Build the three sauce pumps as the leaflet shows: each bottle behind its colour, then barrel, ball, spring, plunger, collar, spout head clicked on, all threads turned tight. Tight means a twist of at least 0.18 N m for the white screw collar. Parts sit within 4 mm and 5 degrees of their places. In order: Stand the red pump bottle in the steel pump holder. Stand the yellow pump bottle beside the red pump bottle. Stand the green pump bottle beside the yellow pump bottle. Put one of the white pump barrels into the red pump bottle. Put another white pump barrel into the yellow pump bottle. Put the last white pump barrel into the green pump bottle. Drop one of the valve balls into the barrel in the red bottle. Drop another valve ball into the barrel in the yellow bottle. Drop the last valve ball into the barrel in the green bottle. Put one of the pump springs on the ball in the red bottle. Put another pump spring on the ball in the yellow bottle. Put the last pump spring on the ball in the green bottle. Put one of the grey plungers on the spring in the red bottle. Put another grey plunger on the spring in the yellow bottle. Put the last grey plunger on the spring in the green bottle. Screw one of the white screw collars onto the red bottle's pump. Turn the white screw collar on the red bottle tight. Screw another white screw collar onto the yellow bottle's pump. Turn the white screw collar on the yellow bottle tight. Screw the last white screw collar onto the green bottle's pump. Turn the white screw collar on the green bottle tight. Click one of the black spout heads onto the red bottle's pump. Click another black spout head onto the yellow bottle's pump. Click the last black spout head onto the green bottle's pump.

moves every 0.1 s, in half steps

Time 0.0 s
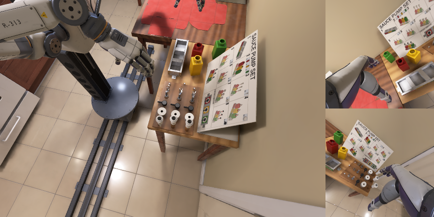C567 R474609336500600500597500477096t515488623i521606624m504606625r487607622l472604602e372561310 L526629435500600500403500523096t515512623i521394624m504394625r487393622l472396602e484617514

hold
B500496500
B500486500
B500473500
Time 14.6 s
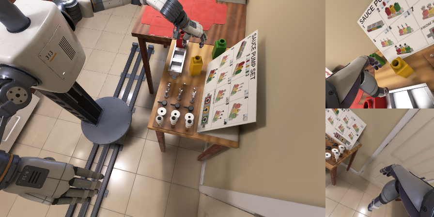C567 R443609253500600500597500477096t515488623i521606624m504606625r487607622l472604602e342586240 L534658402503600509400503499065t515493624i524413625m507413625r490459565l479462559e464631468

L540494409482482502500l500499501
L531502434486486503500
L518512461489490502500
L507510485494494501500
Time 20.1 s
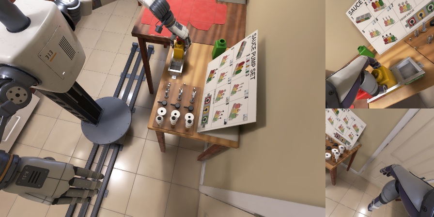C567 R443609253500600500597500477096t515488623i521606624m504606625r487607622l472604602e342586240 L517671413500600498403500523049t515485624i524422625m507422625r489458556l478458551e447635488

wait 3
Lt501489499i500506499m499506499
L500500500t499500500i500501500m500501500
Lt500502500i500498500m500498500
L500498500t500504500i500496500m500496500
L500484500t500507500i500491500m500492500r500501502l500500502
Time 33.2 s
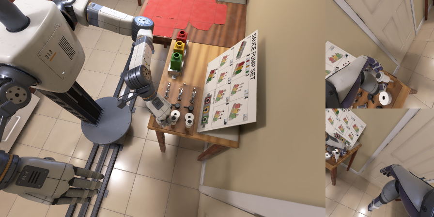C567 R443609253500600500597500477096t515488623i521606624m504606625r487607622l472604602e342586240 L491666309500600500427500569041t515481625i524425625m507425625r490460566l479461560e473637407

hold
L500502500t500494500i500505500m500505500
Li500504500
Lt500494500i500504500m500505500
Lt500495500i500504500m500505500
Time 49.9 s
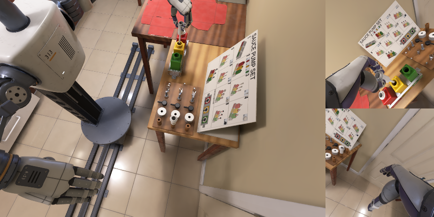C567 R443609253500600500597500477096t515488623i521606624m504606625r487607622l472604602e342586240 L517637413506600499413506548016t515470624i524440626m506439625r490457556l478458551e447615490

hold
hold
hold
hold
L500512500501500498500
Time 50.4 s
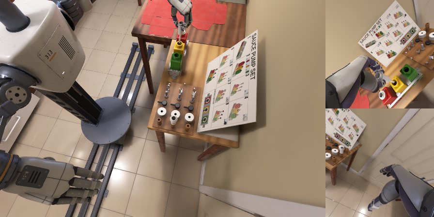C567 R443609253500600500597500477096t515488623i521606624m504606625r487607622l472604602e342586240 L517637413506600499412506548016t515470624i524440626m506439625r490457556l478458551e447615490

L500526500
L500548500503500499500
L500562500
L500562500e488514507
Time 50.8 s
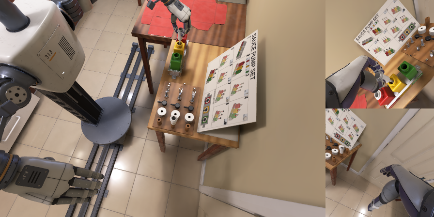C567 R443609253500600500597500477096t515488623i521606624m504606625r487607622l472604602e342586240 L517645413507600501413505548016t515470624i524440626m506439625r490457556l478458551e446617491

L500554500e490510508
L500548500e494508506
L500546500
L500540500
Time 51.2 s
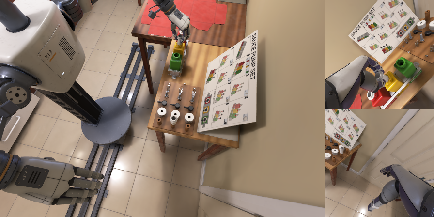C567 R443609253500600500597500477096t515488623i521606624m504606625r487607622l472604602e342586240 L517657413507600501413505548016t515470624i524440626m506439625r490457556l478458551e445619492

L500532500
L500520500
hold
hold
hold
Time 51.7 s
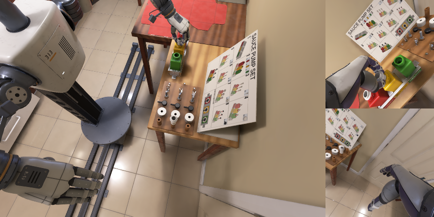C567 R443609253500600500597500477096t515488623i521606624m504606625r487607622l472604602e342586240 L517660413507600501413506548016t515470624i524440626m506439625r490457556l478458551e444621492

Lt500495499i499503499m500502499
Lt499500500i500501500m500501500
Lt500502500i500498500m500498500
Lt500504500i500496500m500496500
Lt500510500i501486500m500488500r500501502l500501501
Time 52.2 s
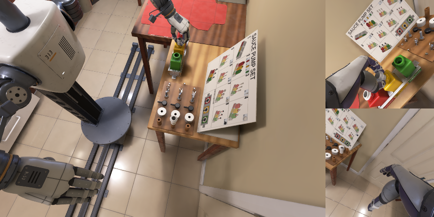C567 R443609253500600500597500477096t515488623i521606624m504606625r487607622l472604602e342586240 L517660413507600501412505548020t515473624i524438626m506437625r490457556l478458551e444621492

Lt500512500i500486500m500487500r500504503l501503503
Lt500509500i500490500m500491500r500501505l501502505
Lt500502500r500501504
Li499500500r500500507
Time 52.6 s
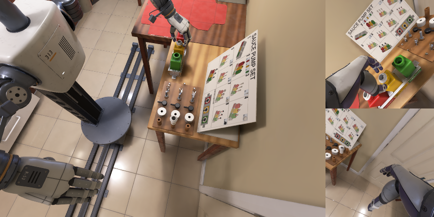C567 R443609253500600500597500477096t515488623i521606624m504606625r487607622l472604602e342586240 L517660413507600501413505548043t515483624i524425626m506425625r490459560l479461555e444621492

Lr500501505l500500502
L500502500
L500504500r500500502l500500502
L499506502
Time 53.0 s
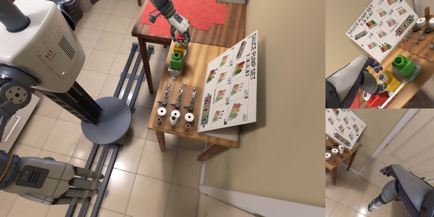C567 R443609253500600500597500477096t515488623i521606624m504606625r487607622l472604602e342586240 L517660413507600501413506548041t515482624i523425626m506425625r490460565l478461557e444621492

L499506502l500500502
L500496500
L500480500
L500462496
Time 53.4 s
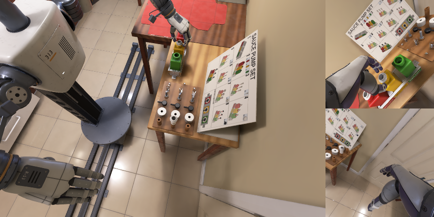C567 R443609253500600500597500477096t515488623i521606624m504606625r487607622l472604602e342586240 L517660413507600501412505548041t515482624i523425626m506425625r490460566l478461559e444621492

L499450487
L498458463
L494476432499500502500
L491492406e558494447
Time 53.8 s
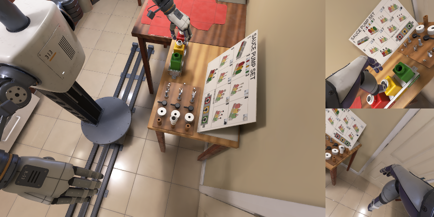C567 R443609253500600500597500477096t515488623i521606624m504606625r487607622l472604602e342586240 L517652408507600500413506548041t515482624i523425626m506425625r490460566l478461559e449619488

L491500392501500503500e562488433
L489502388501500503500
L491500389
L489498388499500502500
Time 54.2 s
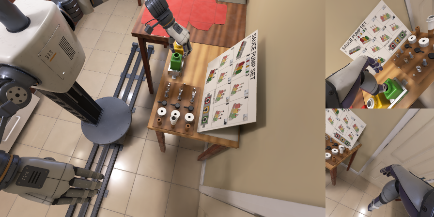C567 R443609253500600500597500477096t515488623i521606624m504606625r487607622l472604602e342586240 L514652384505600500412504548041t515482624i523425626m506425625r490460566l478461559e462617473

L489500388
L489500388499500502500
L489500388e540488405
L491500389501500503500
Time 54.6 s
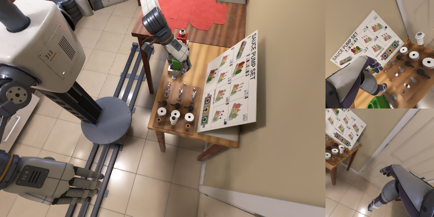C567 R443609253500600500597500477096t515488623i521606624m504606625r487607622l472604602e342586240 L512652361503600500412503548041t515482624i523425626m506425625r490460566l478461559e472616454

L491500389
L489502388
L489504388499500502500
L490510391e509498394
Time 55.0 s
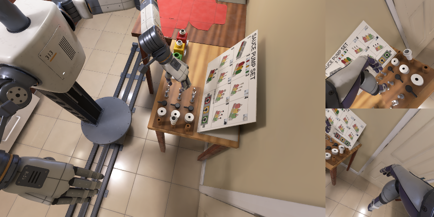C567 R443609253500600500597500477096t515488623i521606624m504606625r487607622l472604602e343586240 L510652339502600501412501548041t515482624i523425626m506425625r490460566l478461559e476615433

L491516389e502496394
L489522393500500500500
L490526398499500502500
L492526416
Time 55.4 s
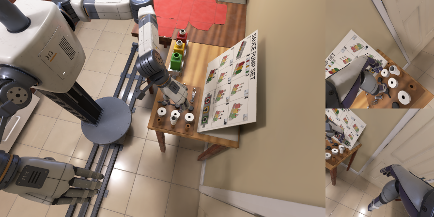C567 R443609253500600500597500477096t515488623i521606624m504606625r487607622l472604602e342586241 L508656317500600501412500548041t515482624i523425626m506425625r490460566l478461559e476616411

L494522439
L496512466
L499506487
hold
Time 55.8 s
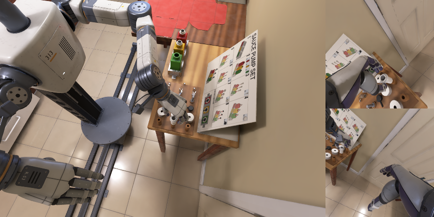C567 R443609253500600500597500477096t515488623i521606624m504606625r487607622l472604602e342586240 L507659308500600500412500548041t515482624i523425626m506425625r490460566l478461559e474618403

hold
L500500500
hold
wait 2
L499512502
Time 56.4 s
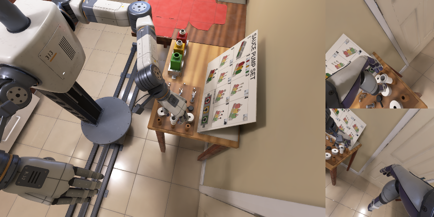C567 R443609253500600500597500477096t515488623i521606624m504606625r487607622l472604602e342586240 L507659308500600500412500548041t515482624i523425626m506425625r490460566l478461559e474618403

L499526502
L499536502
L500534500
L500522500
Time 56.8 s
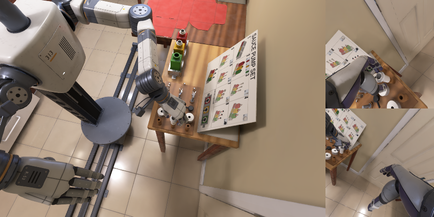C567 R443609253500600500597500477096t515488623i521606624m504606625r487607622l472604602e342586240 L506666308500600500412500548041t515482624i523425626m506425625r490460566l478461559e474621403

hold
hold
hold
Lt500495500i500506500m500505500
L500500500
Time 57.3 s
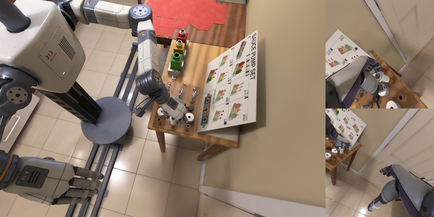C567 R443609253500600500597500477096t515488623i521606624m504606625r487607622l472604602e342586240 L506666308500600500412500548037t515480624i523428626m506427625r490460566l478461559e474622403

L500502500t500495500i500506500m500505500
Lt500496500i500507500m500505500
Lt500496500i500507500m500505500
Lt500496500i500507500m500505500
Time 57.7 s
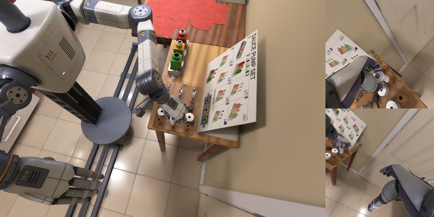C567 R443609253500600500597500477096t515488623i521606624m504606625r487607622l472604602e342586240 L506666308500600500412500548025t515474624i524436626m506434625r490460566l478461559e474622403

Lt500495500i500507499m500505500
Lt500495500i500507499m500505500
Lt500498500i500502500m500505500
Lt500500499m500505500
